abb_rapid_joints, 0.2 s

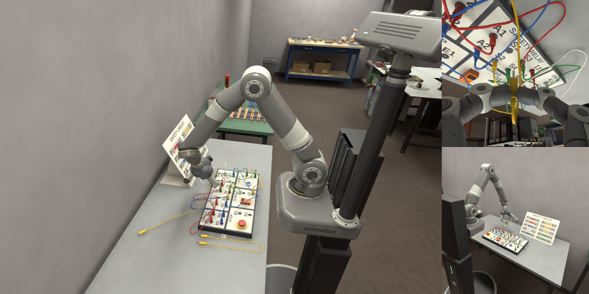R joints 0 32 -4 115 -46 63 47, 469 -142 1024, -28 -41 -87, 72 -69 10, 4, tips 0 -17 159, 30 126 155, 0 11 161, -30 126 155. Torso joints 875. Base. Camera 303 886 1844, 10 -85 -51, -99 -13 2
MoveAbsJ [0.0,31.6,-3.9,114.8,-46.3,62.8,46.5], vmax, fine, tool0;
g_MoveTo 4.2;
Set_thumb [0.0,-16.8,158.8];
Set_index [30.3,126.5,155.3];
Set_middle [0.0,10.7,160.5];
Set_ring [-30.3,126.2,155.0];
Set_torso [874.7];
Set_base [0.0,0.0,0.0];

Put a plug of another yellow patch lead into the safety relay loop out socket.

MoveAbsJ [-1.2,38.5,-6.4,113.4,-50.3,65.9,45.4], vmax, fine, tool0;
g_MoveTo 0.0;
Set_thumb [0.0,-4.8,151.0];
Set_index [30.3,126.4,155.5];
Set_middle [0.0,-7.4,150.1];
Set_ring [-30.3,126.3,155.0];
